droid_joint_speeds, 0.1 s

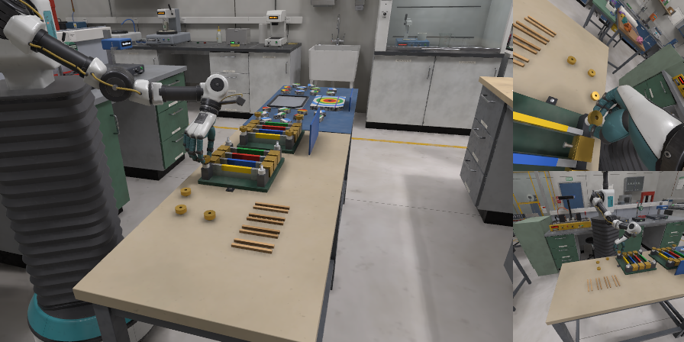R joints 48 2 39 -27 -110 126, 520 -349 938, 0 0 -100, -67 -74 0, 24, tips 15 27 124, 21 66 125, 4 65 124, -12 61 122, -28 62 109. Torso joints 459. Base. Camera 448 -1401 1381, 20 88 -43, 97 -23 -1

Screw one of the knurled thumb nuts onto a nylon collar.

[0.00, 0.00, 0.00, 0.00, 0.00, 0.00, 0.91, -0.002, 0.029, -0.002, -0.004, -0.015, -0.001, 0.000, 0.000, 0.000, 0.000, 0.000, 0.000, 0.000, 0.000, 0.000, 0.000, 0.000, 0.000, 0.00]
